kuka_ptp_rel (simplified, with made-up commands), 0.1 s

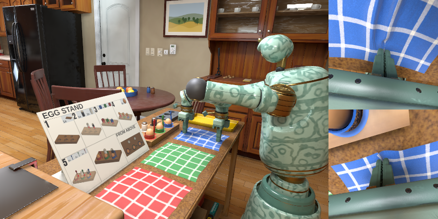R joints 89 -9 -77 58 107 -116 105, 559 81 794, 0 0 -100, -3 -100 0, 2. L joints 113 26 -112 132 107 -86 129, 361 88 795, 0 1 -100, -3 -100 -1, 2. Torso joints 193. Base. Camera 111 1163 1252, 46 -84 -28, -87 -49 4

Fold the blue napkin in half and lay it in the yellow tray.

R: PTP_REL {A1 0.57, A2 -0.02, A3 0.13, A4 0.28, A5 0.87, A6 -0.70, A7 0.67}
R: GRIP(0.0)
L: PTP_REL {A1 0.94, A2 0.14, A3 0.48, A4 0.11, A5 1.34, A6 -0.17, A7 -0.30}
L: GRIP(0.0)
